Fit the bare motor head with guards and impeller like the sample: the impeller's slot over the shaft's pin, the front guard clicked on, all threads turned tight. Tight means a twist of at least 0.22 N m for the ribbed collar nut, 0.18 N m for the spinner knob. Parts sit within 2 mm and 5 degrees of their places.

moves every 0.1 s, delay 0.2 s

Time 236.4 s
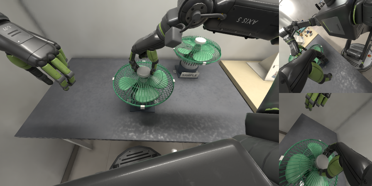C553 R504563326500600501407499537046t515510624i524572625m506570625r490543556l478541551e601524306 L444551298500600500402500521043t515482625i524424625m506425625r490460566l479461560e378546264

hold
hold
R501496499
R501495499
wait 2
Rt501516498i499494499m500491497
Rt500499500i500499500m500499500
R500494499t500498500i500502500m500502500
R500493499t500496500i500504500m500504500
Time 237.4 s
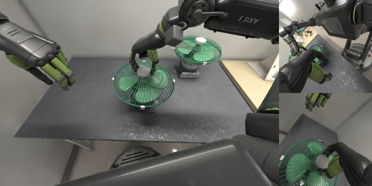C553 R504562326500600501407499537046t515511625i524573625m506571626r490543556l478541551e601524306 L444551298500600500402500521043t515482625i524424625m506425625r490460566l479461560e378546264

R501492498t500492499i500512500m500516499r500499502l500499501
R502487498t500497500m500514499r501497503l500499504
R506479491t500501500m500509499r500499505l500499503
R511471482t500504500r500499503l501499505
R516469473t500503500r500501505l501500503e512490484
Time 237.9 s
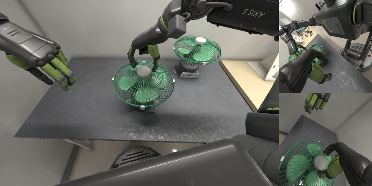C553 R504558326500600501407499537065t515504624i524583625m506583626r490542557l478541552e601522306 L444551298500600500402500521043t515482625i524424625m506425625r490460566l479461560e378546264

R520470467r500499505l500500503e515491480
R520473467t500501500r500499505l500500502e515495482
R518477471e512497485
R514482478l501500501e509497488
R509487484l501500501
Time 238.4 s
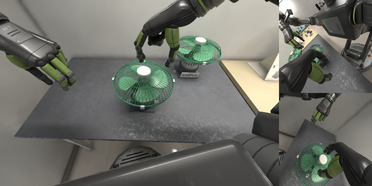C553 R513542312499600501407499537063t515508624i524585625m506586625r490540565l478540558e607518297 L444551298500600500402500521043t515482625i524424625m506425625r490460566l479461560e378546264

R505493492
Rl500499501
hold
hold
hold
